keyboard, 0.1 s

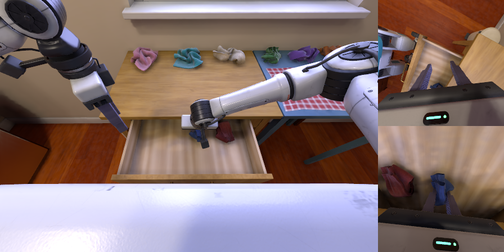R 38 538 316, 0 94 34, -100 0 0, 27. L -214 327 227, 1 100 -3, -56 3 83, 61. Base. Head 0 58. Camera 1272, 0 85 53, 100 0 0

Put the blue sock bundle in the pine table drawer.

R> f4 w3 x1
